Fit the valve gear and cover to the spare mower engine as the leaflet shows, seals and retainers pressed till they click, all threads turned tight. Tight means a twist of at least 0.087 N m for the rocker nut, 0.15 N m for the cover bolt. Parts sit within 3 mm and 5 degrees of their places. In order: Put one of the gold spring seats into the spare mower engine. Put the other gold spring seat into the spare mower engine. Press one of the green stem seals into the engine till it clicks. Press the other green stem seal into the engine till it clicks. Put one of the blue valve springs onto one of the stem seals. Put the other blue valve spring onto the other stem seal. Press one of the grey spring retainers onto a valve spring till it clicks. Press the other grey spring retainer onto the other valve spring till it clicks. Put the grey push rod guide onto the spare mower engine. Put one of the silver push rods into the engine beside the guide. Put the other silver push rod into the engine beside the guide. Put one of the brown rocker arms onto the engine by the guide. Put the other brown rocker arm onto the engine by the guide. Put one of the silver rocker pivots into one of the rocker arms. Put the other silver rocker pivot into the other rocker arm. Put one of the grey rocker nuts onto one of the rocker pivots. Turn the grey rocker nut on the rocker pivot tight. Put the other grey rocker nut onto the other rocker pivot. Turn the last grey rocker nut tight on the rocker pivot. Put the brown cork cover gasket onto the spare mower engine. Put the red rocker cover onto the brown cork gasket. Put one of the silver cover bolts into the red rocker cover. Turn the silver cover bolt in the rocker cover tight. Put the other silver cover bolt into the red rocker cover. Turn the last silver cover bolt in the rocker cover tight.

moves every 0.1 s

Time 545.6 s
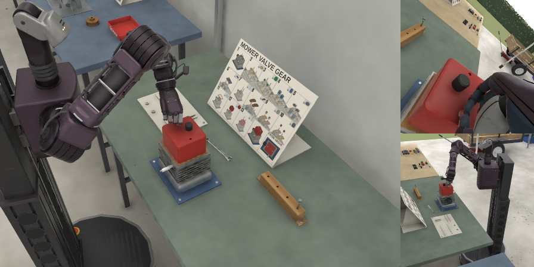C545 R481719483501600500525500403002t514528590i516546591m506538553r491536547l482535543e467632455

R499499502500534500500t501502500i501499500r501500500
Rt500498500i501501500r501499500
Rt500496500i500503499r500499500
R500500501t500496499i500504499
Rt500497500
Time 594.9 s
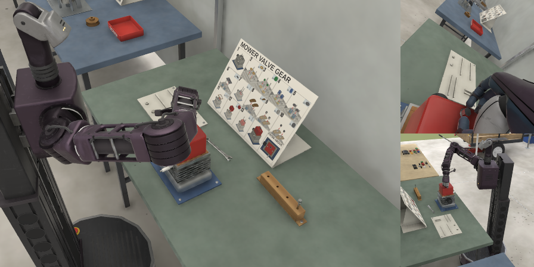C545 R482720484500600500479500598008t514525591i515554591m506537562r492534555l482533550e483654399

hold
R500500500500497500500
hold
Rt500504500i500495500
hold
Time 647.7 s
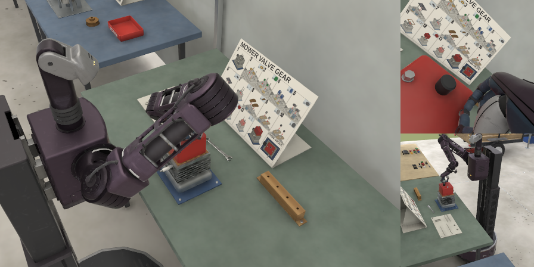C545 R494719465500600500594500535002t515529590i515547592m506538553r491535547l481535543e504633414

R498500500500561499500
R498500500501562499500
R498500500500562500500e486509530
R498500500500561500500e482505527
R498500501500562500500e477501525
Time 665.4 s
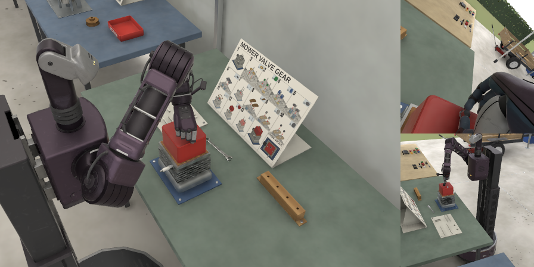C545 R493719465500600500525500403005t513526590i515549592m506538553r491536547l482535543e484631438

Rt500496500
Ri500502500
Rt501496500
R499500501500493500500t501495501
R500500501499474500500e510500493
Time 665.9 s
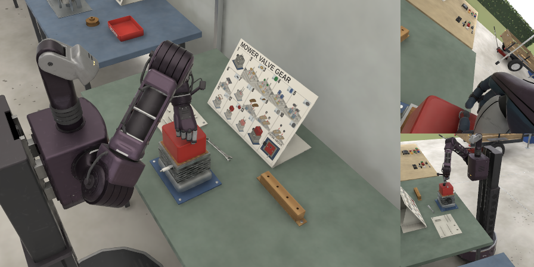C545 R493719464500600500531500405009t514523590i515552592m506538553r491536547l482535543e484631438

R500500501499455500500t501495501e521502485
R500500500499444500500t500499500i499502500m500500501r500500501l500500501e527503479
R501500500500442500500t500504500m500499504l500498502e526503477
R500500500500442500500m500498506r500499505l501497503
R500500501500442500500m500499506r500499503l500499503e507487475
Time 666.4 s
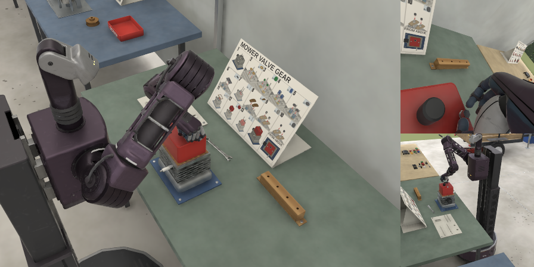C545 R494719464500600499595500468009t514524590i514554592m506536558r491535550l482533545e494632429

R500499501500443500500m500500505l500500502
R500499501500442500500r500498503l500500501
R500499501500443501500l501500501e532507455
R501500501500443501500m499500501l501500501
R501500502500443500500r500500501l501500501
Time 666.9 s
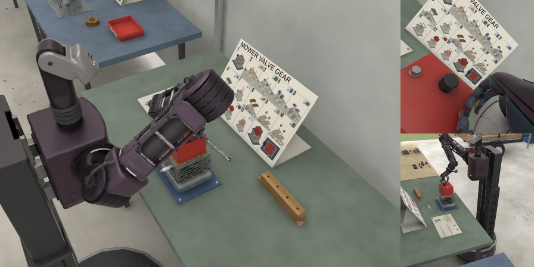C545 R494719465500600499579501561009t514525590i514554592m505536562r491533554l482533548e504631410

R500500501500444500500r500501501l500500501
R499500502500443500500l500500501e522520450
R499500502500448501500r500501501l500500501e516518460
R500500502501462501500l500500501
R500500502501476501500
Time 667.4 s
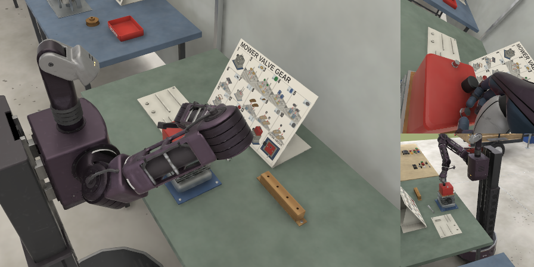C545 R494719465500600499513501599009t514525590i514554592m505536562r491534555l482533549e513638391

R499500502500484500500
R499500501499486500500l501500501
R498500501499486500500
R498500501499485501500e483479515
R498500503500486500500i500501500
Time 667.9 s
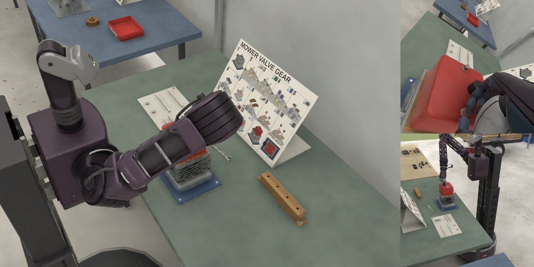C545 R493719465500600499484501599008t514525590i515553592m505536562r491534555l482533550e507631394

R499501505500483499500
R500501503500474500500i500502500e544569470
R500502501499465501500e544585475
R501501500498457501500i499503501e531576493
R499500500499449500500i500501500
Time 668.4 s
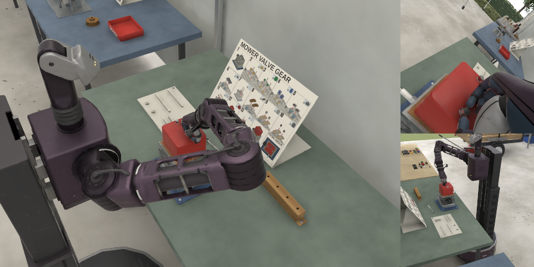C545 R494719466500600499443501582008t514525590i515554591m505536562r491534555l482533550e522657386

R497499501500454501500
R497500501500472501500i500499500
R498500500500490500500
hold
hold
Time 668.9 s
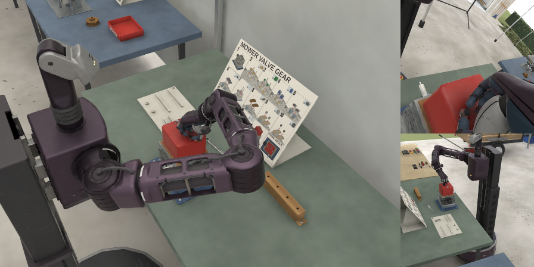C545 R493719466500600500414500551009t514525590i515554592m505536562r491534555l482533550e525667392

R499500501500479499500
R498500501500460500500e499508532
R498500501499466501500
R498500501499485500500
hold
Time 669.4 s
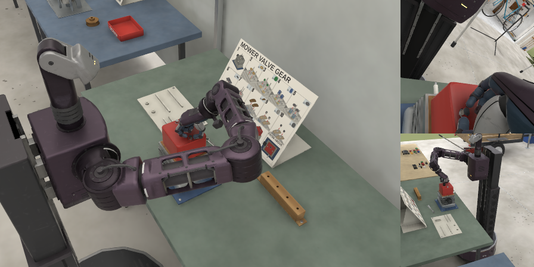C545 R493719466500600499401500515009t514525590i515554592m505536562r491534555l482533550e524669400

hold
R499499500500500500500
hold
hold
R498501501500494500500e499498505
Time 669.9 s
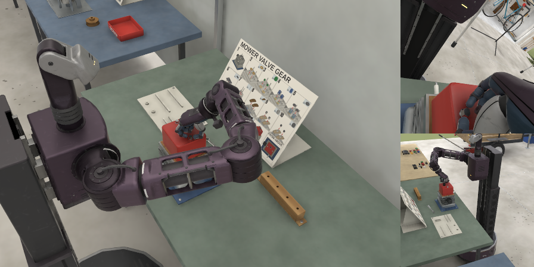C545 R493719466500600500401500514009t514525590i515554592m505536562r491534555l482533550e524669401

R498501501500489500500t501505500i501495500e498495509
R498501502500490499500
Ri500495500
Rt500499500i500495500
Rt499497500i500495500
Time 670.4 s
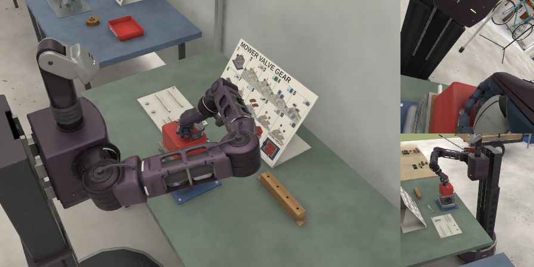C545 R493719466500600500400500504003t515528591i515549593m505536562r491534555l482533550e523668404

Rt500500499i501497498
Rt500504498i501495496m500500498r500500498l500500498
Rt501508496i502493494m501500497
R500500500501503500500t501506497r500500497
R500499500501522500500t501507497i502490495m500500497l501500498e501493482
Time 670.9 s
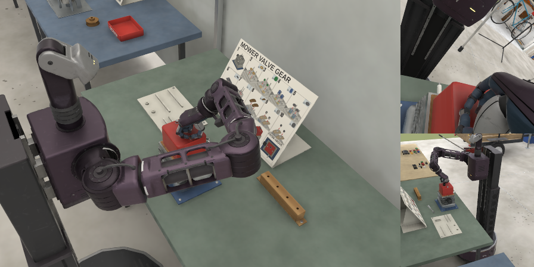C545 R493719466500600500400500507002t515528589i516548591m506536559r492534553l482533548e524668403

R501499500500543500500m500500497r500500498
R501499500500557500500r500500498l501500498e499480458
R501500499501559500500i500491495m500500497r500500498l500500498
R501500499501554500500e489462472
R500500500501549500500m500500498r500500498l500500498
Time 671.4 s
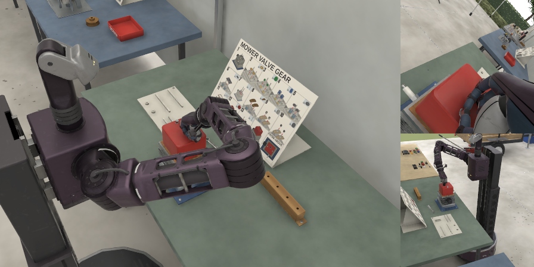C545 R494719466501600500443501582002t514528590i516548592m505536555r492534550l482533545e522657388

R500500500501543500500
R500499499501535501500m500501498r500501498l500501498
R499499499500528501500e476459513
R498500499499524501500e493488503
R498500500499524501500e509514494
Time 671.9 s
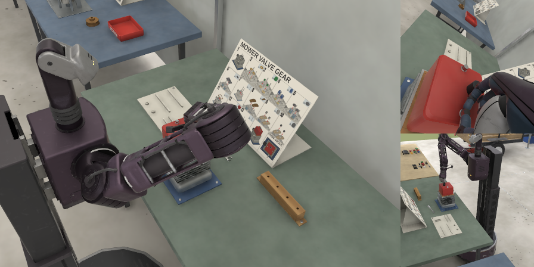C545 R494719466500600500492500600002t513529590i516548593m505537553r492534548l482534543e512637390

R499501500499531500500t503507497r500501499l500501500e518529494
R500501500499544499500
R499500499500554499500
R498499499501559500500e493494544
R498499500501560500500e478476556
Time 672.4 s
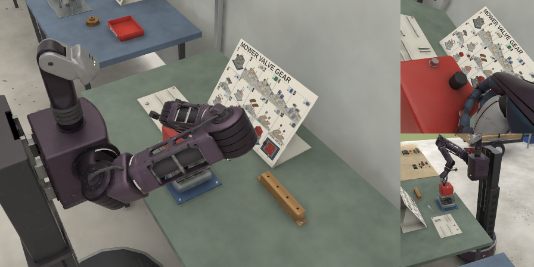C545 R494719465499600500558500581002t514528590i516548592m505537553r492535547l482535543e516644397

R498499500500560499500e461462563
R498499500499560499500e451462561
R498499500499560499500e448469555
R498499501500560499500
R498499501500561500500
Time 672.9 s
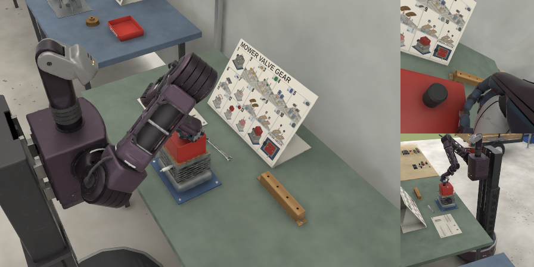C545 R494719464501600501599499485002t514528590i516547592m505537553r492535547l482535543e496630424

R498500501500561500500e487510529
R498500501500560501500e483505525
R498500501499560501500e478501523
R498500501499561501500e474499523
R498499502500550501500t502505498i500496498e474497519
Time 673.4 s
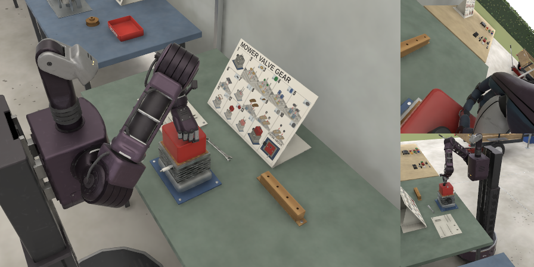C545 R493719464501600500549499413002t514528590i516546591m505537553r492535547l482535543e487632436

R499499503501528500500t500501500i500499500
R499500502501510501500t500498500i500502500
R499500501500502501500t500495500i500503499
Rt500495501i500504499
Rt500496500
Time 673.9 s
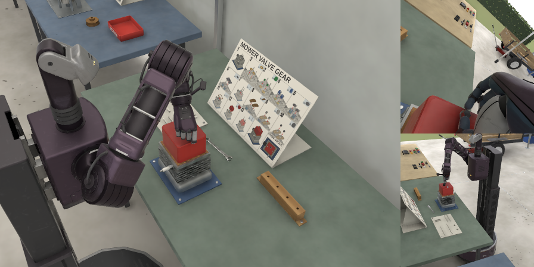C545 R493719464501600500525500403006t513525590i516551591m505537553r492535547l482535543e483631438

Rt500496500
Rt501496500
R498500502500490501500t501495501e503500498
R499500501499470501500e514502490
R499500501499452501500t501495501e525504483
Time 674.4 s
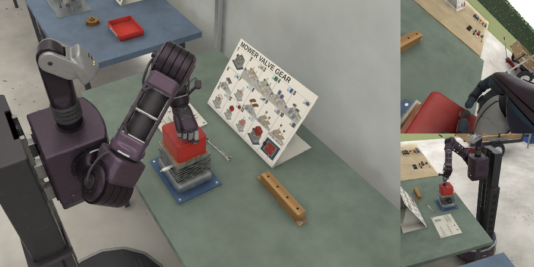C545 R493719465500600500548500412011t514522590i516552591m505537553r492535547l482535543e485631437

R500500501499443500500t500498500i500502500m500500501r500500501l500500501e528505479
R500500500500441500500t500503499i499502500m500499505r500499503l500498502e527504477
R500500501500442500500t500504500m500498506l501497503e517496476
R500499501500442500500t500504500m500499506r500499506l500499503e506486475
R500499501500442500500m500500505l500500503
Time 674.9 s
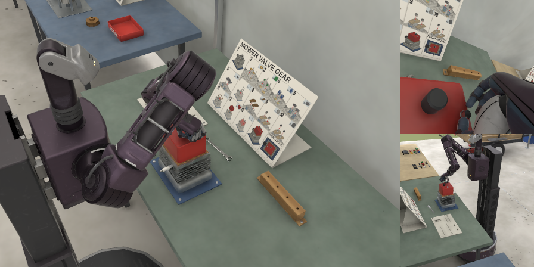C545 R494719465500600500600500492008t514524590i515554591m505536559r492534552l482533546e495630426

R499499501500443500500l500500502
R500500501500443500500m500501502r500500502e532509455
R501500501500443500500l500500501
R501500501500443500500l500500501
R500500501500443500500l500500501
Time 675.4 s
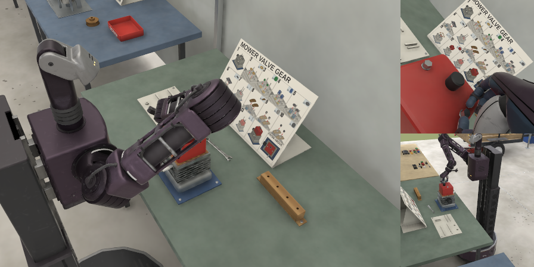C545 R494719465500600499563500578008t514525590i515554591m505537562r492534555l482533549e507633405

R499500502500442500500l501500502e522520451
R500500502500450500500e514515464
R501500502501466501500
R500500502501479501500
R499499502500486501500
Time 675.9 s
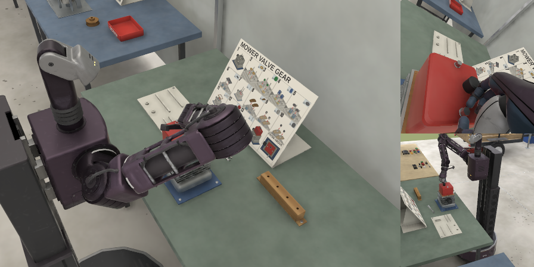C545 R494719465500600500503500600007t514525590i515553591m505537562r492534555l482533550e512637391

R498500502500487500500
R497500502499487500500i500501501
R496501501498487500500e483480516
R498501503499487500500i499503501e489488512
R499501504500487499500
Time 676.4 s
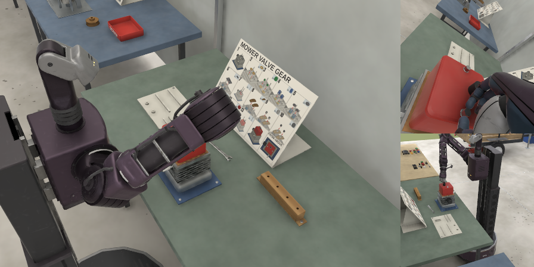C545 R493719465500600500481500598007t514525590i515551591m505537562r492534555l482533550e507630395

R500501504500480499500i499504501e538553473
R500502503499471500500i499505502e547578470
R500502501498464501500i499506502
R499501501498456500500
R497500501499450500500i500501500
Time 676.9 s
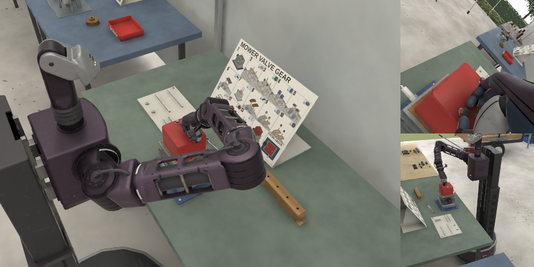C545 R494719466501600500432501573009t514525590i514556592m505537562r492534555l482533550e522658387

R496500501499459501500i500498499m500500501
R498500500500478501500
hold
Ri500499500
hold
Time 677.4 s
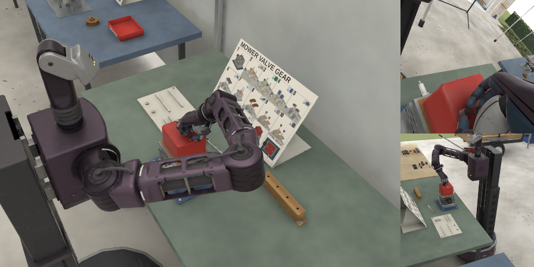C545 R493719466500600501414500551008t514525590i515554592m505537563r492534555l482533550e524666392

hold
R498500501499479499500e500505517
R498500501499460500500
R498500501500465500500
R498500501500484500500
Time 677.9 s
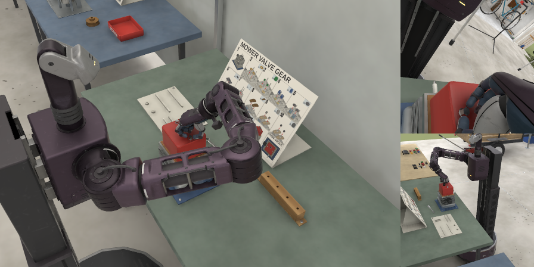C545 R493719466500600501401500515008t514525590i515554592m505537563r492534555l482533550e524669400

hold
hold
hold
R499500501499498500500
R499499501499496500500t500504500i500495500
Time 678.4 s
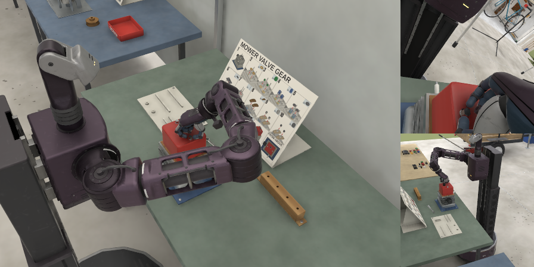C545 R493719466500600500401500512008t514525590i515554592m505537563r492534555l482533550e524669401

Re499497504
Ri500495500
Ri501495500
Rt500499500i501495500
Rt500499499i500498498
Rt501503498i501495496m500500498r500500498l500500498
Rt501507496i501493494m500500497
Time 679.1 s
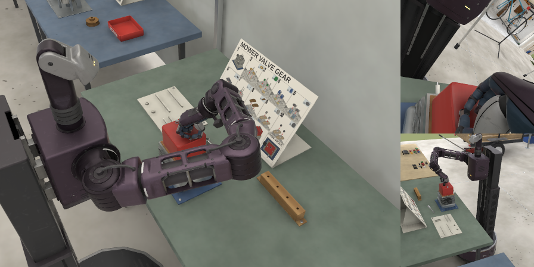C545 R493719466500600500401500511002t514528590i515548591m506537562r492534554l482533549e524668402

R499500500500503500500i501493496r500500497
R500500501500522500500t501507497i502492496m500500497l500500498
R500500501500543500500m500500497r500500498e501488467
R501500500501555499500r500500498l501500498
R501500499501558499500m500500497r500500498l501500498e493468464
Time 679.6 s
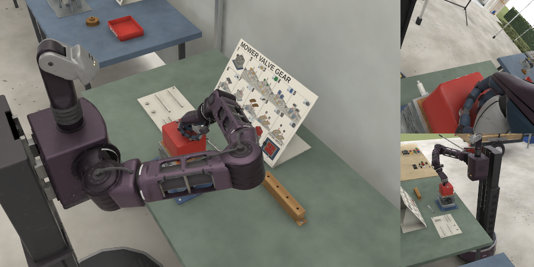C545 R493719466501600500421501562001t515529589i517547591m506537557r492534551l483533546e524664392

R500500499501552500500i500492496r500500498
R499500500501545501500e484454489
R499500500500540500500m500500498r500500498l500500498e476442505
R499500500500535500500
R499500499500529500500e481466509
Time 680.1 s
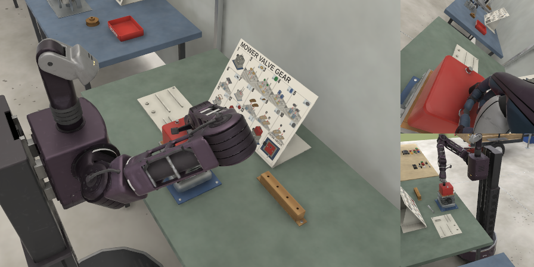C545 R494719466501600500480500598001t514528590i516547592m506537554r492533549l483533544e515641389

R499500499500527501500t502508497m500501498r499501499l500501499e499499498
R499500500500527500500e512521493
R500501500499535500500
R499500500499546500500
R499500500500556500500r500501499l500501499
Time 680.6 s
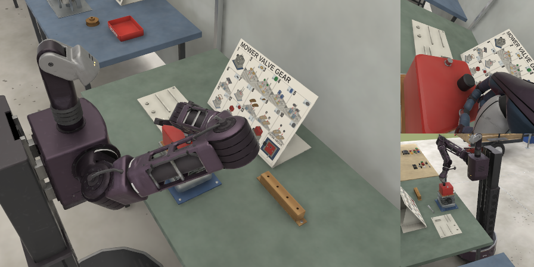C545 R494719465499600499539501592002t515529590i516547592m506538552r491534548l482534543e517645390

R498500500501559499500e489489550
R498500500500559499500e470467561
R498499500499560499500e455458564
R498499500499560499500e449464559
R498499500500559499500e453477550
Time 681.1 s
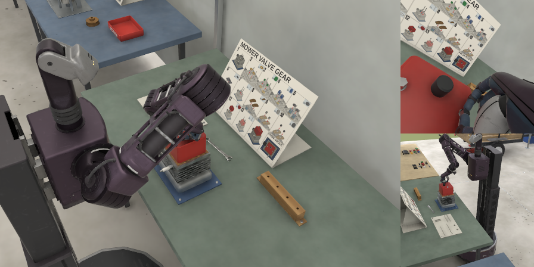C545 R494719465499600500598501518002t515529590i516547592m506538552r492535547l482535542e503632416

R498499501500560499500e470495540
R498499501500560499500
R498500501499559500500e487509527
R498500501499559501500e481503525
R498500502499559501500e478500523
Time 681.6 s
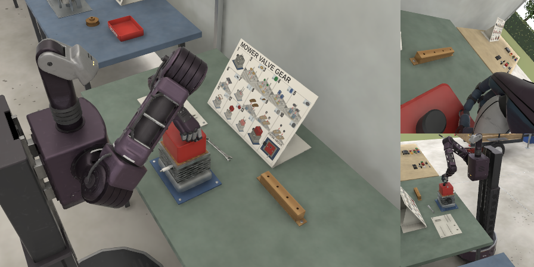C545 R493719464500600500569500428002t514528590i516547592m506538552r492535547l482535542e491632432

R498500501500559500500i501493496r500501500e474499522
R499500502500546500500t501504498i500497498e477498517
R499499502500524501500t500499500i500501500r500499500
Rt500497500i500502500r500499500
Rt500495500i500504499
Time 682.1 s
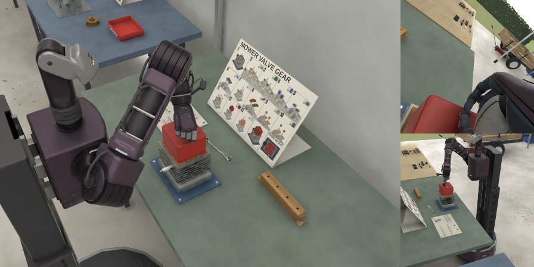C545 R493719465500600500525500403004t514527590i516549592m506538552r492535547l482535542e483631439

Ri500504500
R498500501500500500500t501496500
Rt501496501i500501500
Rt501496501
R499500502500486501500t501495501e505501497
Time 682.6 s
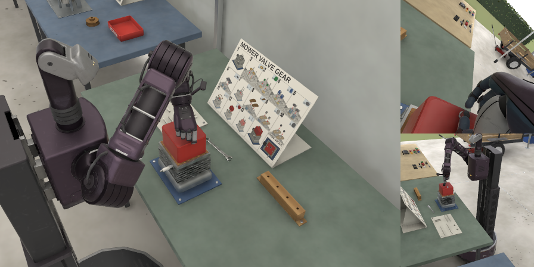C545 R493719464501600500526500403007t514525590i516552591m506538552r492535547l482535542e483631438

R499501501499465501500t501495501e517502489
R499501501499449501500e525503482
R499500501499442501500t500499501i500502500m500500502r500500501l500500501e527504479
R500499500500442500500t500503500i499502500m500499505r500499503l500499503e526503476
R500499501501442500500t500504500m500498506r500501504l500498505e514494476
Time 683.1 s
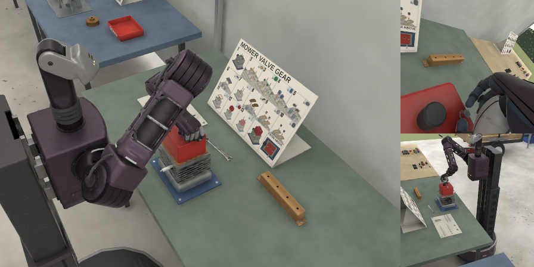C545 R493719465500600499591500458010t515523591i515554591m506537556r492534549l482534544e493632430

R500500501501443500500m500499506r500499505l500499503e505486475
R500500501500443500500m500500505
R500499501499442500500r500500502l500500501e523499462
R500499501500442500500r500500502e534511453
R501500501500443500500m500500501l500500501
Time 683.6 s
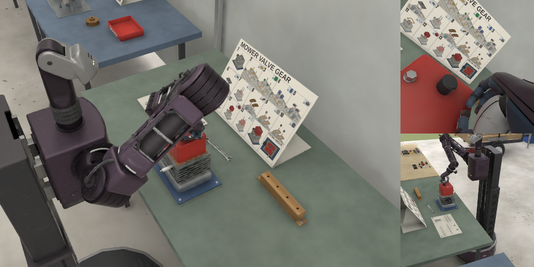C545 R494719465500600499586500551008t515525591i515554591m506536562r492534554l482533547e502630414

R501501501500443500500r500500502l500500501
R500500502500442500500l500500501
R499500501500443501500l501499502e520520452
R500499502500453501500
R501499502501468501500
